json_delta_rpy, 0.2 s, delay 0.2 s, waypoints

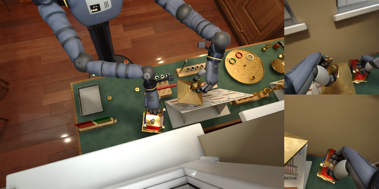R 698 68 229, 19 30 -94, 85 -53 0, 20, tips 15 29 125, 21 64 125, 4 64 125, -12 65 122, -27 67 110. L 712 234 375, -1 -44 -90, -97 23 -10, 21, tips 15 -28 124, 21 -67 125, 3 -62 125, -12 -59 122, -27 -61 109. Camera 858 -156 1074, -29 19 -94, 45 89 4

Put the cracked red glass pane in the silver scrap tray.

{"right": {"position": {"x": 0.1, "y": 0.0, "z": -7.2}, "rotation": {"roll": -0.3, "pitch": 0.0, "yaw": 0.0}, "thumb": {"thumb_x": 0.1, "thumb_y": 0.4, "thumb_z": 0.0}, "index": {"index_x": 0.0, "index_y": -0.4, "index_z": 0.5}, "ring": {"ring_x": 0.0, "ring_y": -0.8, "ring_z": 0.0}, "little": {"little_x": 0.1, "little_y": -0.1, "little_z": 0.0}}, "left": {"position": {"x": 0.3, "y": 0.1, "z": 0.1}, "rotation": {"roll": -0.5, "pitch": -0.3, "yaw": 0.1}, "grip": 0.07, "thumb": {"thumb_x": 1.9, "thumb_y": -15.3, "thumb_z": -4.6}, "index": {"index_x": -0.4, "index_y": 7.6, "index_z": -1.4}, "middle": {"middle_x": 0.3, "middle_y": 3.6, "middle_z": -1.2}, "ring": {"ring_x": 0.0, "ring_y": 0.1, "ring_z": 0.0}, "little": {"little_x": 0.1, "little_y": 0.0, "little_z": 0.0}}}
